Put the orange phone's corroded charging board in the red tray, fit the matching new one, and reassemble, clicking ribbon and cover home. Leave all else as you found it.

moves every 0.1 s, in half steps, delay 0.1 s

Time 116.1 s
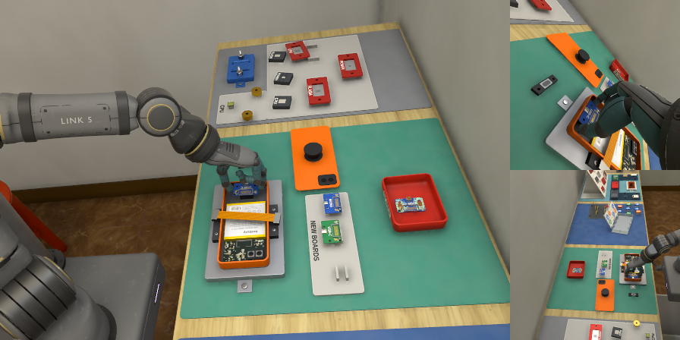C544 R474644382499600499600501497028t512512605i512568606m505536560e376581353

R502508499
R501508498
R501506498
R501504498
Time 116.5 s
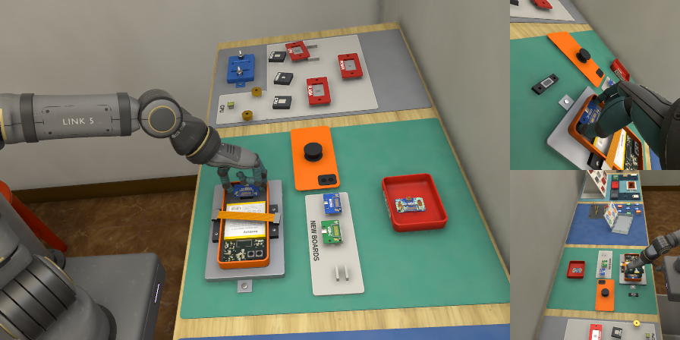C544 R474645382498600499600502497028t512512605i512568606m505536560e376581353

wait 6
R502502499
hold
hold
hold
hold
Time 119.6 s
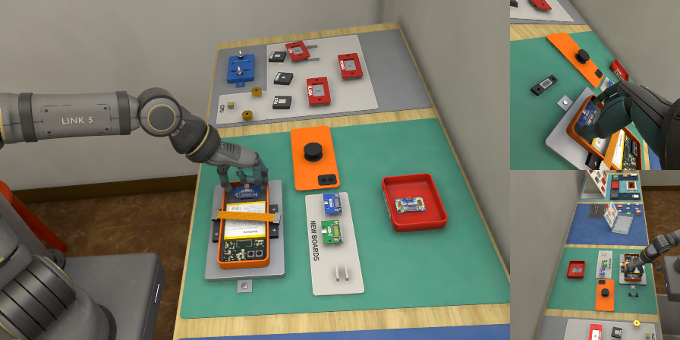C544 R474643382499600499600501497033t512509605i512571605m505536560e376581353

R503462530i500497500m500500499
R500472558m500500498e517498508
R500482587t500499500m500500501e528498517
R501492604501500498500
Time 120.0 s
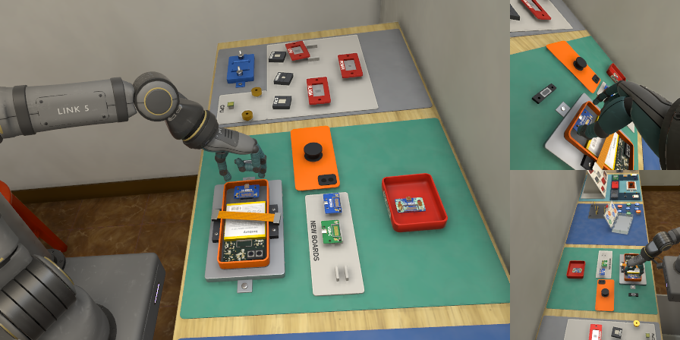C544 R474638385499600499600501497031t513510605i513570605m505536561e377581353

R502508601
R502522585501498498500e527510536
R501536556e520508527
R503538530
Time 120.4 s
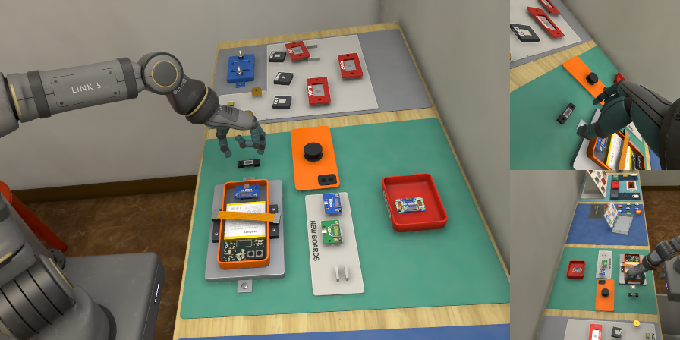C544 R474638400499600499600501497031t513509605i513570605m505536562e381582358

R501530512
hold
hold
hold
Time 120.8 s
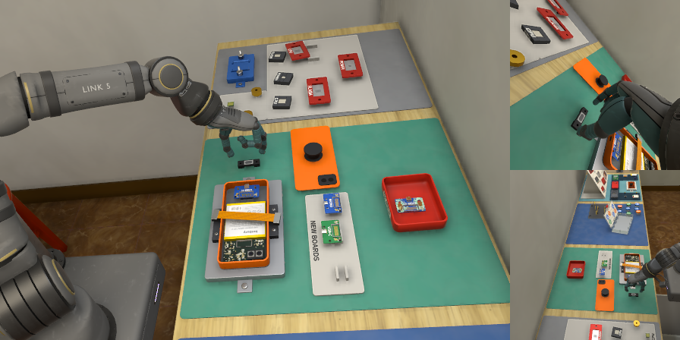C544 R474643404500600499600500498031t513509605i513570605m505536562e383582360

hold
hold
R501508498502498499500
R499518498502494499500
R499526498
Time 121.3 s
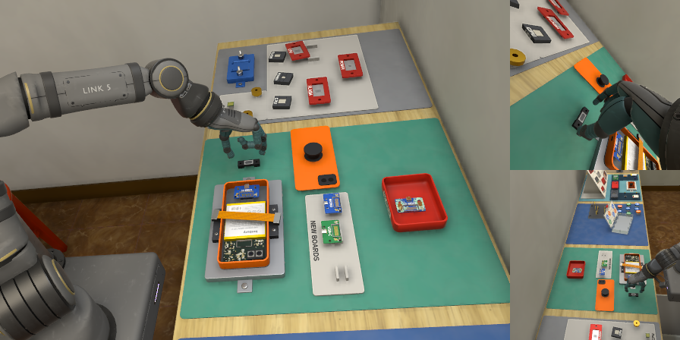C544 R474644404500600500600500498031t513509605i513570605m505536562e383582360

R499528498
R499528498
R501522498
R501516498
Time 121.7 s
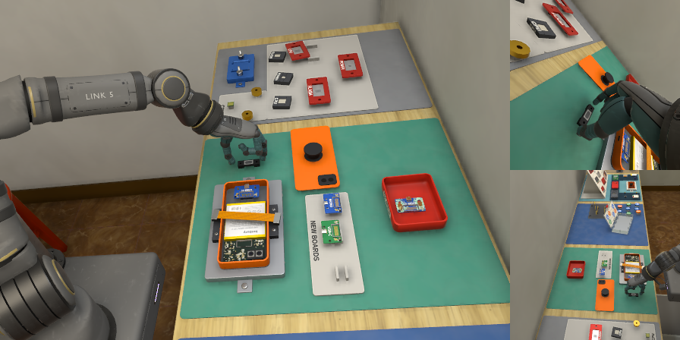C544 R474648404500600500600500500031t513509605i513570605m505536562e383582360

hold
hold
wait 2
Rt500504500i500495500
hold
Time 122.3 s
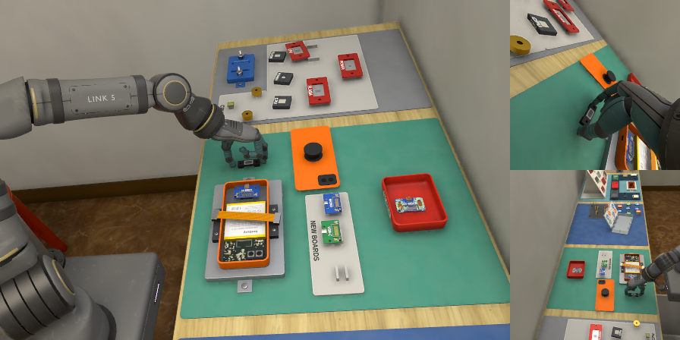C544 R474649404500600500600500500031t513509605i513570605m505536562e383583361

Ri500495500
Rt500504500i500495500
Rt500501500i500498500
Rt500504499i500497499m500500498
R501496498m500500497
R501488498t500505499i500496499
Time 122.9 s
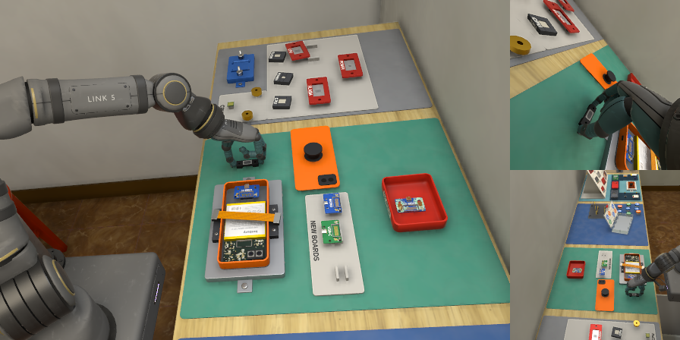C544 R474649404500600500600500500027t513511605i513565605m505536562e383583361

R501474496i500496500m500500497
R500460494
R502446485
R500434473500502500500
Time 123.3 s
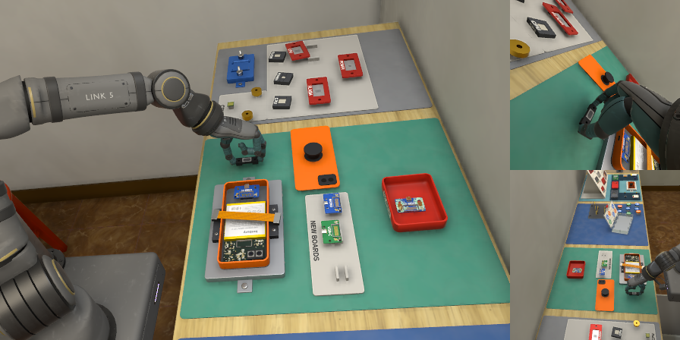C544 R474647404500600500600500500026t513512604i512565605m505536558e383582360

R502434449500504500500
R500452419
R500472400501504502500
R500492392501504502500
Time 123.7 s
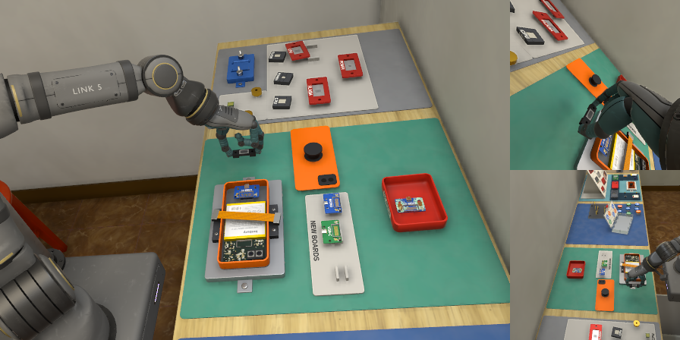C544 R474637398500600501600500499026t513512604i512565605m505536558e381580355

R501508408
R500524435
R502530462
R501530481
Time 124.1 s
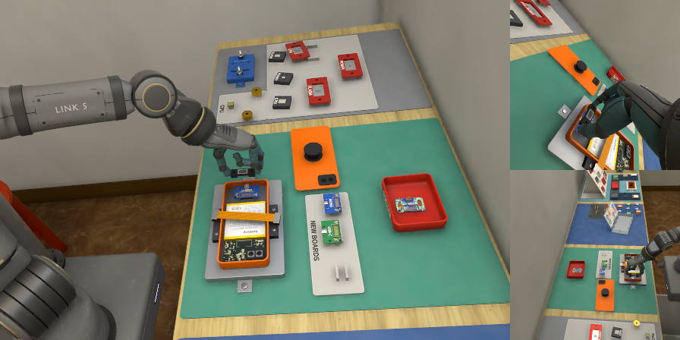C544 R474637384500600501600500498026t513512604i512565605m505536558e377579349

R502522493
R499516498
R501510502
R502506499
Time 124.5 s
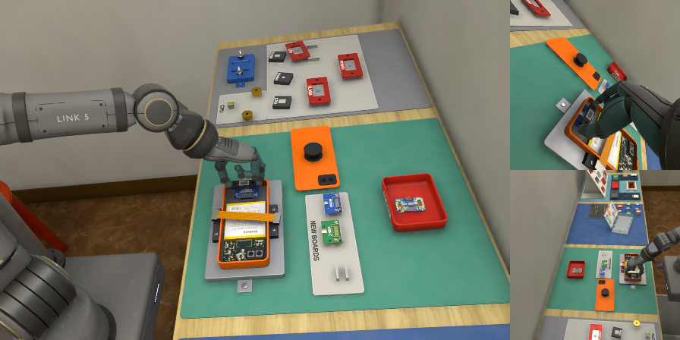C544 R474641382499600501600501497026t513512604i512565605m505536558e377579349

hold
hold
hold
R501500504499500498500
R502500506
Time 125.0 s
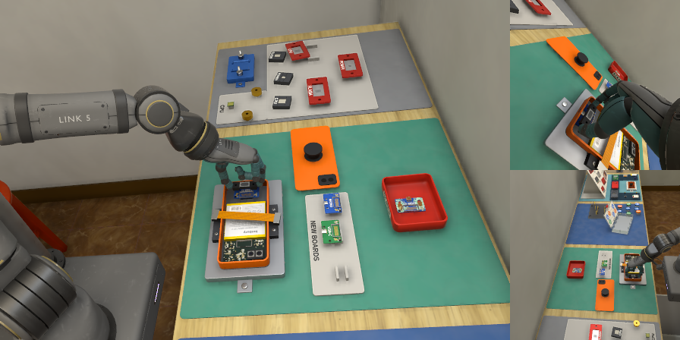C544 R474642382500600501600500497026t513512604i512565605m505536558e377579349

R502502506
R501504504
R502506501
R502506499
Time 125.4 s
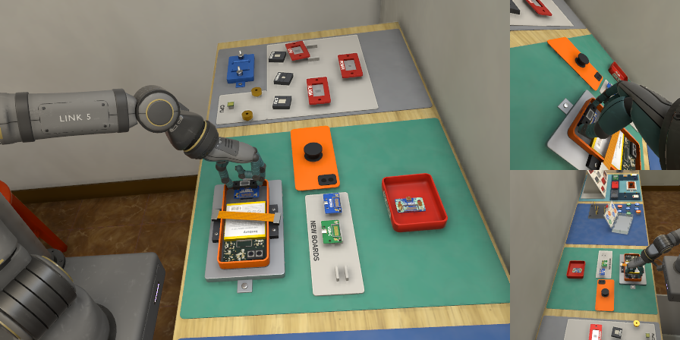C544 R474642383500600500600500497026t513512604i512565605m505536558e377579350

R502506499
hold
R501504498
hold
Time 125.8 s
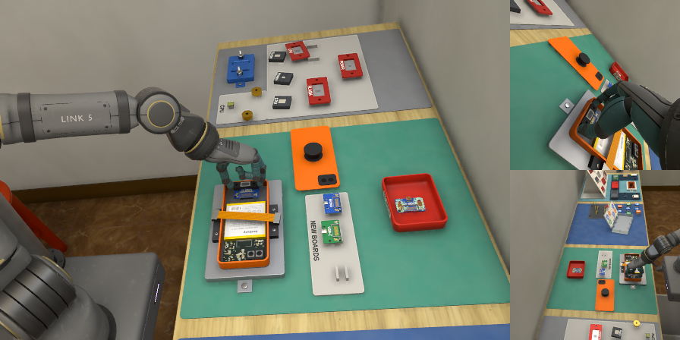C544 R474643383500600500600500497026t513512604i512565605m505536558e377579350

hold
hold
hold
Rt500502500i501497500
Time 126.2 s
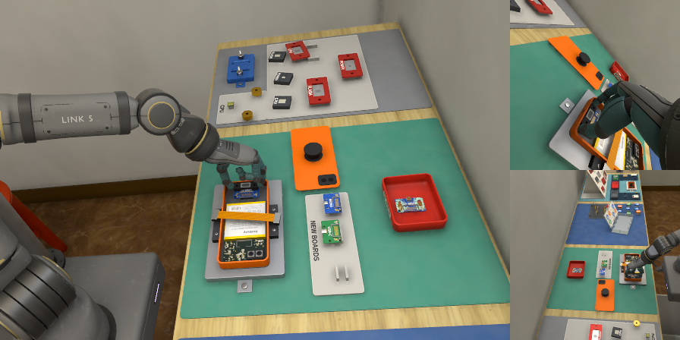C544 R474644383500600500600500497026t513512604i512565605m505536558e377579350

Rt499500500i500499500
Rt500499500i500501500
Rt500498500i500502500
Rt500498500i500503500
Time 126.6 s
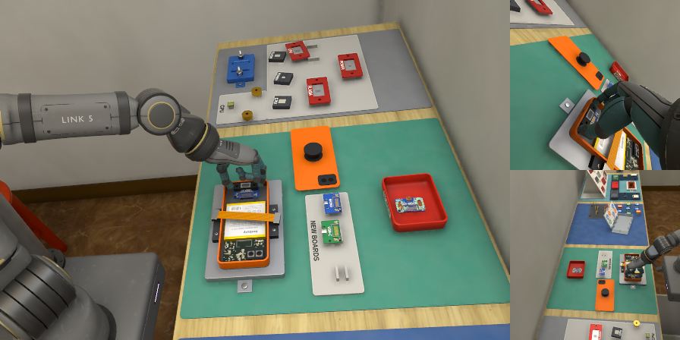C544 R474644383500600500600500497027t512511604i512566605m505536558e377579350

Rt500498500
Ri500502500m500500502
Rm500500503
R502496499m500500503
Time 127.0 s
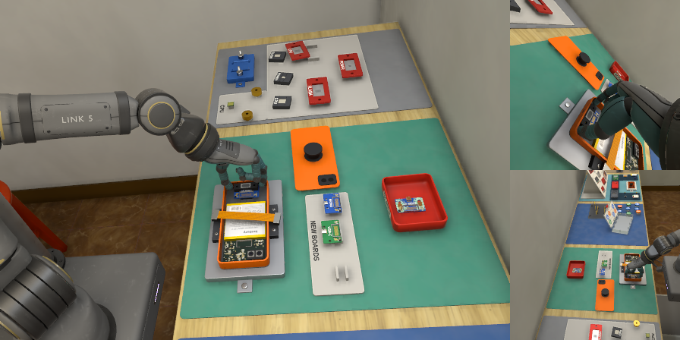C544 R474644383500600500600500497031t512509604i512569605m505536559e377579350

R500488500m500500502
R500478500m500500502
R499468498
R501468498
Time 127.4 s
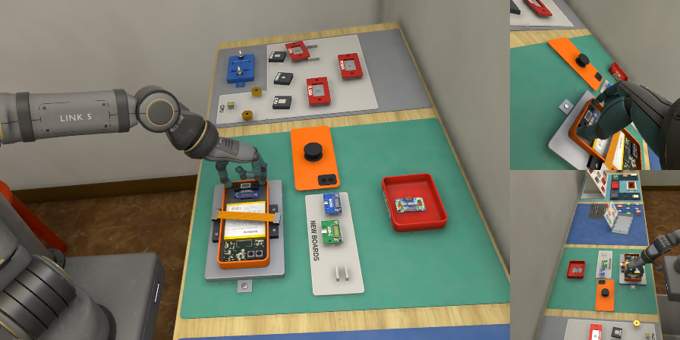C544 R474642383501600500600499497031t512509604i512569605m505536562e377579350

R501476498
hold
hold
hold
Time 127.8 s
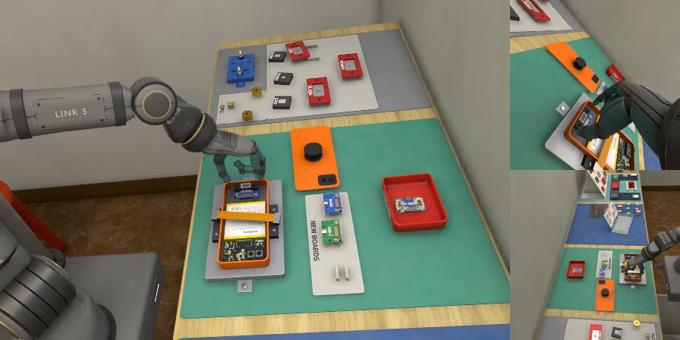C544 R474639383500600501600500497031t512509604i512569605m505536562e377579349

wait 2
Rt500498501i500503501
Rt500492501i500510501
Rt500486500i500515499
Rt501484499i501515498
Rt501488498i501510498
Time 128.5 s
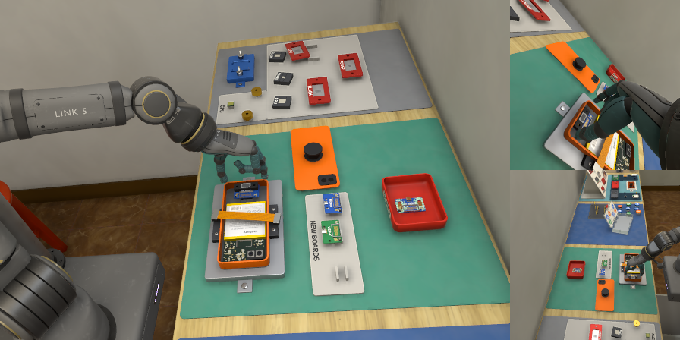C544 R474639383500600500600500497044t512501605i512579606m505536562e377579349

hold
hold
hold
R501500489500480500500t500503501i500498501
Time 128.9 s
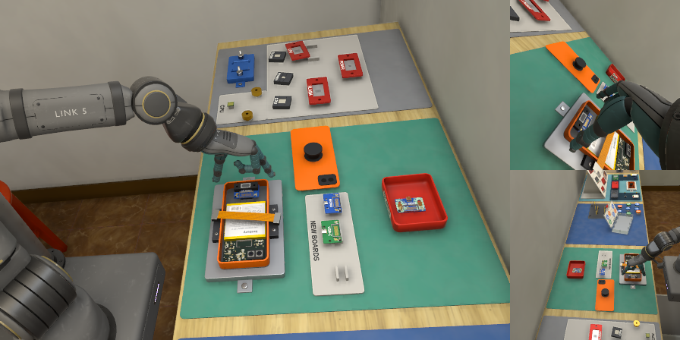C544 R474639383500600500600500497060t513490603i513589604m505536562e377579349

R501498481499460498500t500508501i500492501
R500498473501442498500t500511497i500489496
R502496470501436498500t500512492i500488491
R501498468502434499500t500511487i500489486
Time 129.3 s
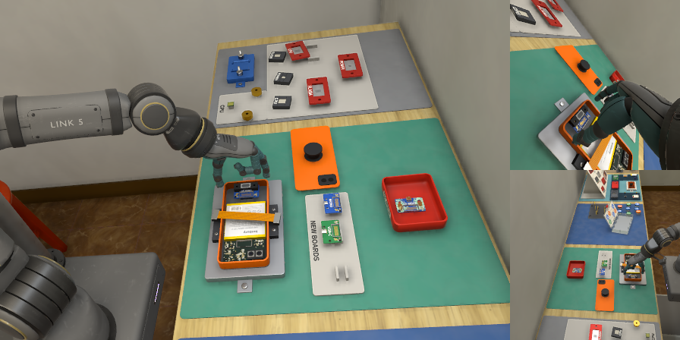C544 R474638381501600501599499516045t513500603i513578603m505536562e376578345

R503498468500432500500t500510489i500490490
R501498468500432500500t500511493i500490495
R503496468501432498500t501510497i501490499
R501496468501432498500t500506499i500495500
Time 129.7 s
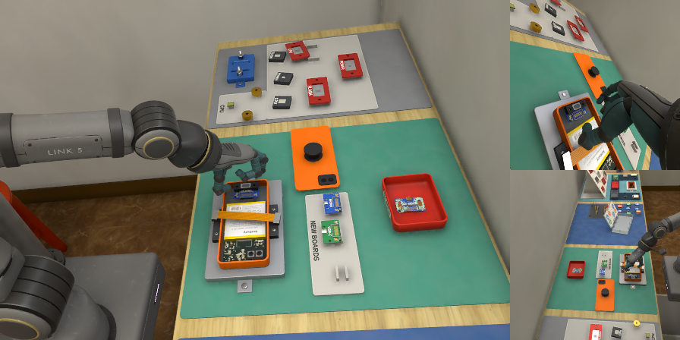C544 R474638377501600501588499548025t513513591i513564591m505536562e379577337

R503496468501432498500i500495500
R501496468501430498500t500501500i500497500
R503496468501430498500
R501498468501430498500t501503500
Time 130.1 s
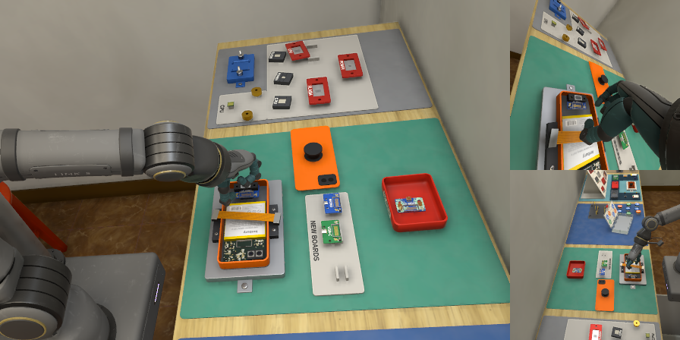C544 R474637372501600503566497575017t514518591i514558591m505536562e383576332

R501498468501432498500t500501500i500498500
R501502468501432498500t500502499i500498499m500500498
R503504468499434498500t500500499i500500499m500501500
R505516474500448500500t500502500i500501500
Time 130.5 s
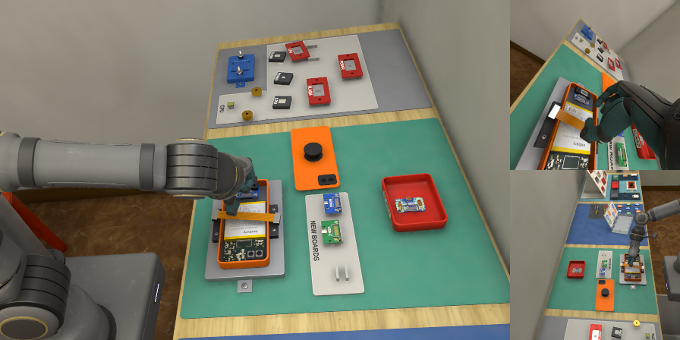C544 R474637368501600504536496593014t514520590i514556591m505536561e390575331

R507524479500464500500m500500501
R505524488
hold
hold
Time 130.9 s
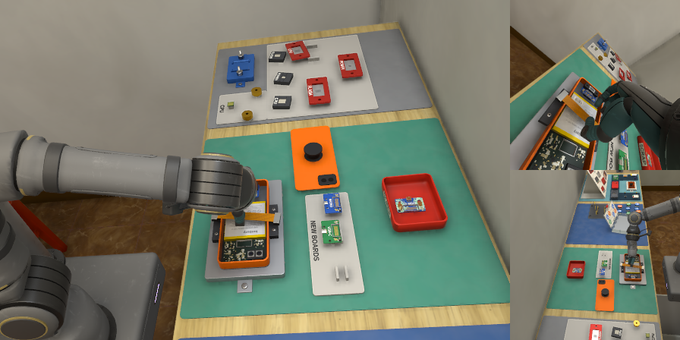C544 R474640365501600504517496598013t514521590i514557591m505537562e397575332

hold
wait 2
R500510500502500499500
R498520501
R498530501
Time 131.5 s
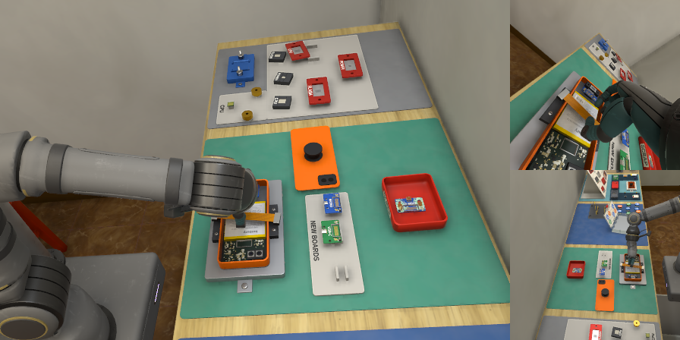C544 R474641365501600504517496599013t514521590i514557591m505537562e398575332

R499532498502500499500
R499528498
R501522498
R502514499
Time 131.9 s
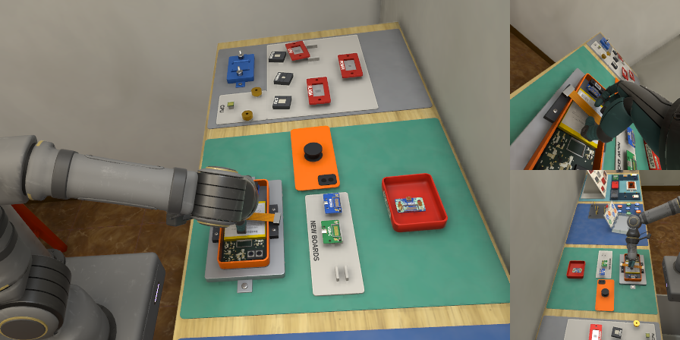C544 R474645365501600505516495599013t514521590i514557591m505537562e399575332

hold
hold
hold
hold
hold
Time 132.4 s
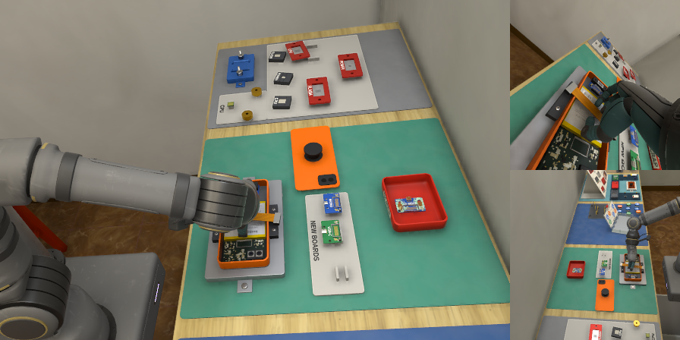C544 R474647365501600505516495599013t514521590i514557591m505537562e399575332

Rt501505500i501495500
hold
Ri500495500
Rt500502500
hold
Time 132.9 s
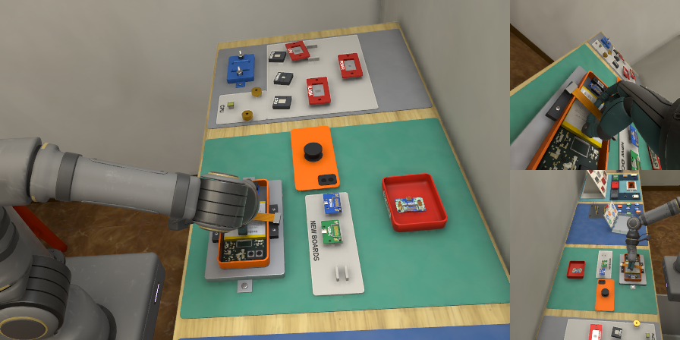C544 R474647365501600505516495599006t515526590i515553591m505536562e399575332

Rt500502500
Rt500500499i500497499m500500499
Rm500500498
Rm500500497
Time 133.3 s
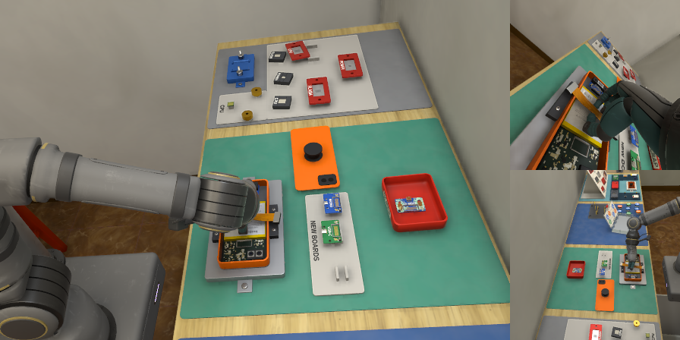C544 R474647365501600505516495599004t515527590i515551591m505536562e399575332

Rt500501500
Ri500499500m500500498
Rm500500498
hold
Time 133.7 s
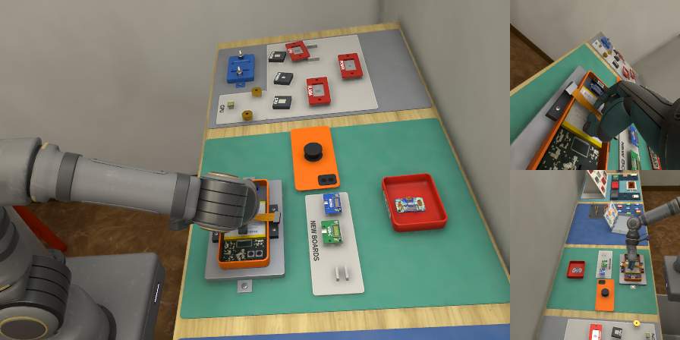C544 R474647365501600505516495599004t515527590i515549591m505536559e399575332

hold
R499492498i500501500
R499486498m500500501
R499478498m500500502
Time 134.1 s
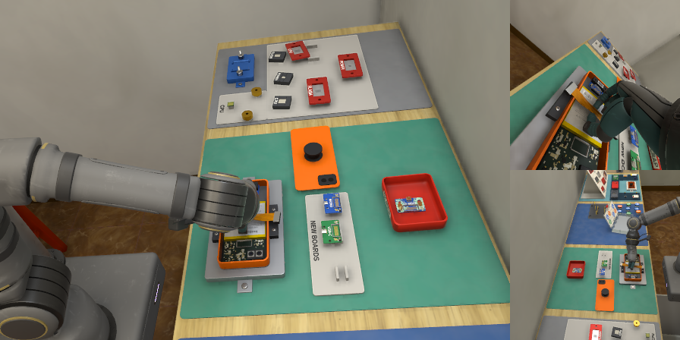C544 R474647365501600505516495599003t515527590i515550591m505536558e399575332

R502472499t500499500
R502468499m500500502
R502468499
R500472500500506500500t500501500
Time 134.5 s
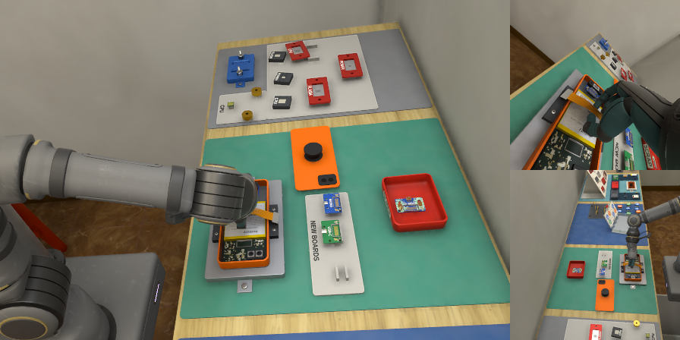C544 R474643365501600505516495599004t515527590i515550591m505536560e398575332

R500476500500514500500i500499500m500500499
R500482500500528500500
R500488500500544500500
R500494500500562500500m500500499
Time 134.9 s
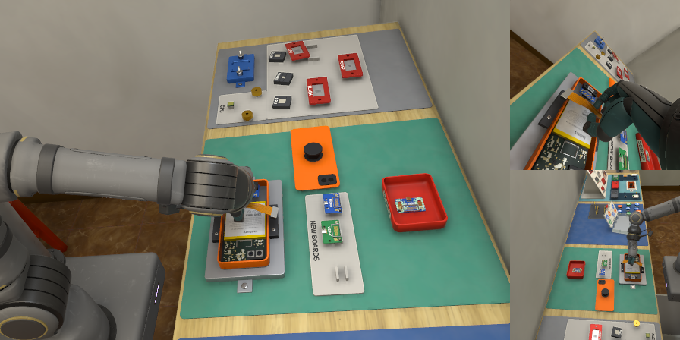C544 R474639365501600505524495597003t515527590i515550591m505536559e395575332

R498498499500576500500
R498500499502590499500
R498500501502598499500t500499500i500501500m500500501
R498498501502604499500e417516528
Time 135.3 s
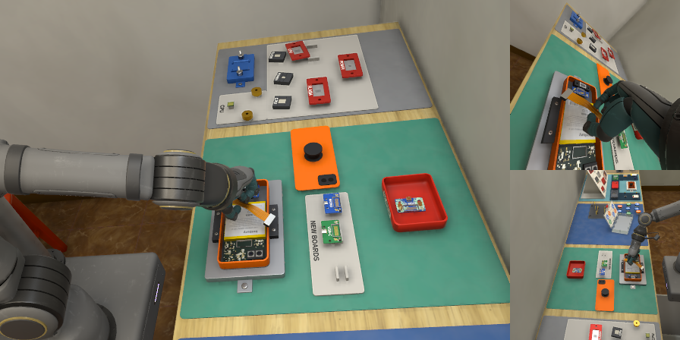C544 R474639365503600504559495581003t515527590i515550591m505536559e386575331

R499498502500606500500m500500502
R498498501499604498500
R501500502499598498500t500501500i500499500
R500502500501588498500t500502499m500500499
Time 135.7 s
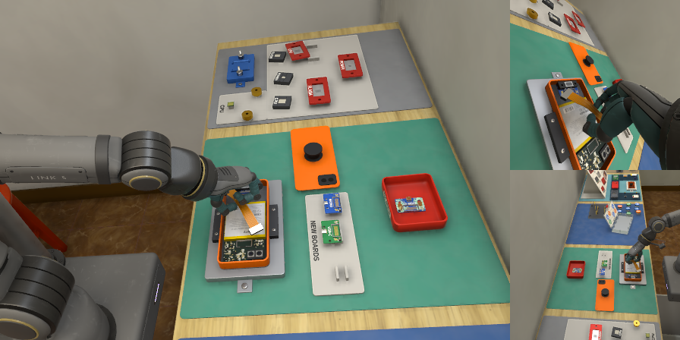C544 R473639365504600502592495540005t515526590i515551591m505536560e374578336

R501502502502576499500i500498499m500500498
R500508500502558499500
R500512500500540500500i500499500
R502518499500524500500e500506523
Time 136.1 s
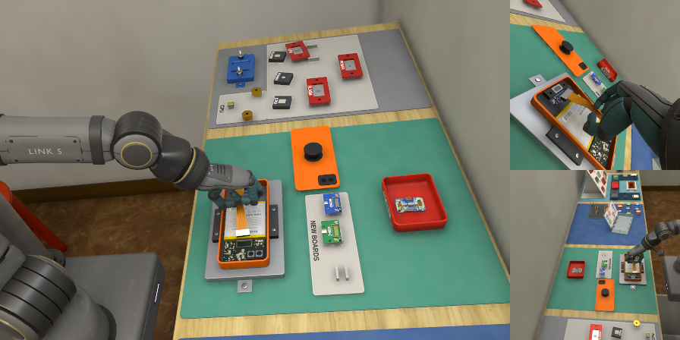C544 R473639366505600500600495503002t515528589i515549591m505536559e369581347

R502522499e504500505
R502524499t500499501i500501500
R501524498m500500501
R501522498
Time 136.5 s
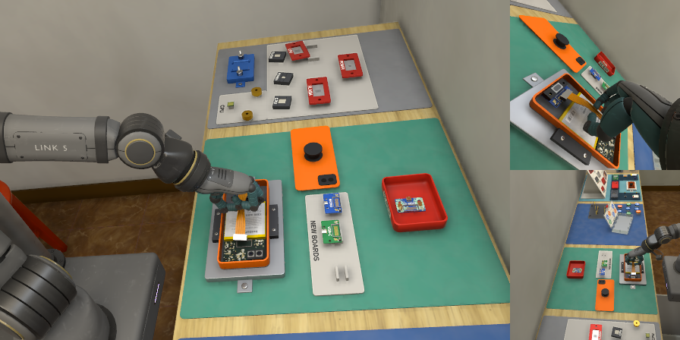C544 R473643366505600500600495495003t515528590i515550591m505536559e369582350

R499520498
Rm500500501
hold
R502502499m500500501
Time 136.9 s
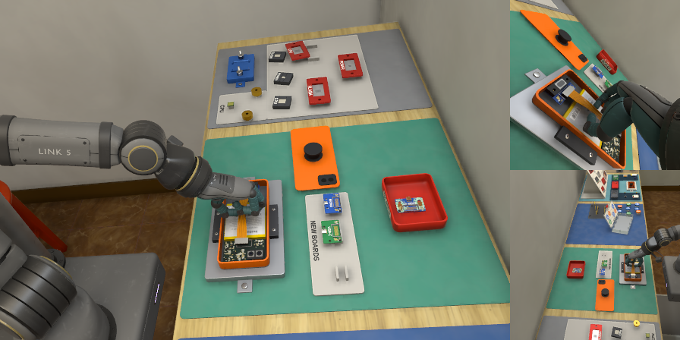C544 R473645366505600500600495495004t515527590i515550591m506536560e369582350

hold
hold
hold
R504502499
